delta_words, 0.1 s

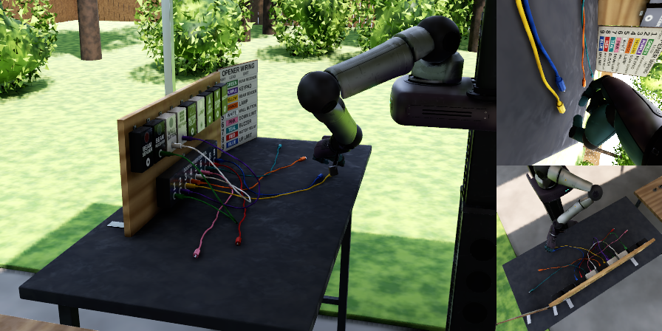R 269 605 1896, 41 64 65, -85 0 53, 8, tips 17 30 106, 18 63 108, 6 44 74, -10 40 66, -21 39 59. Base. Camera 645, 0 31 95, 100 0 0

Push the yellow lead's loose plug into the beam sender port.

R down 5 tipaway 1 ccw 1 close 1t500500500i500500500m500500500l500499500
